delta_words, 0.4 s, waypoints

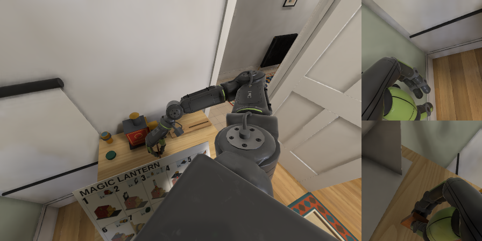R -102 515 264, 8 98 -19, -94 0 -35, 2, tips 17 36 124, 25 54 125, 9 53 126, -10 43 56, -22 42 51. L -593 428 -180, 13 98 -11, 72 -17 -67, 13, tips 15 -33 124, 24 -61 125, 6 -60 125, -10 -40 66, -22 -39 60. Base. Head -52 47. Camera 1413, 0 74 67, 100 0 0

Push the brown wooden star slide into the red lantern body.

R left 8 near 2 ccw 2 close 2t503526489i497490496m497486493r500499501l501498501 L near 1 tipaway 0 open 1t500500500i500499500m500500500r500500500l500500500 B500500500 E502500
